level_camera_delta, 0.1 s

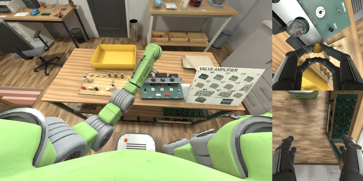R 597 610 92, 0 100 0, 1 0 100, 126, tips 18 -74 147, 18 74 147, -18 74 147, -18 -74 147. L 59 565 460, -13 99 10, -60 0 -80, 17, tips 21 17 145, 18 -17 145, -18 -5 141, -18 5 141. Base. Camera 1477, 0 86 52, 100 0 0

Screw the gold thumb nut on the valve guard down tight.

R499500500500500500500i500500500m500500500r500500500 L498499504500519500485t498471484i500543472m500529480r500471481 B500500500
